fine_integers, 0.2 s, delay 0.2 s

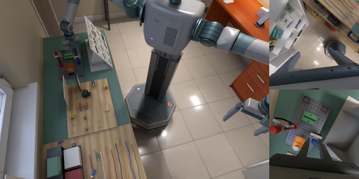R 264 -649 899, 0 0 -100, -87 49 0, 37. L 433 531 1218, 0 0 -100, 0 -100 0, 128. Base. Camera 930 214 1928, -49 -23 -84, -48 87 5
26399,-64890,89929,15852,-27105,-34,3742,43285,53149,121778,31411,2,-48,12800,0,0,0

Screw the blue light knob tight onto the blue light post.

26345,-64851,90016,27298,-15485,73,3742,43287,53164,121822,31414,4,-42,12800,10,14,0
